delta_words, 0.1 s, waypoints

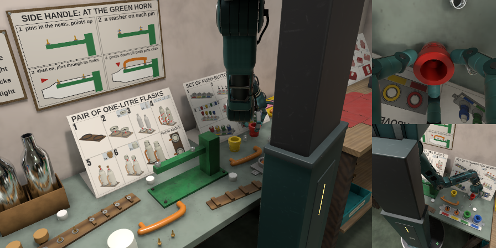R 281 601 1174, 0 100 0, -85 0 -53, 50, tips 0 -34 153, 29 17 153, -29 17 153. Base. Camera 1391, -2 44 90, 100 5 0

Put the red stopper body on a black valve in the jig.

R up 18 near 6 tipaway 0 close 16t500506498i492495497m509495497 B501500500
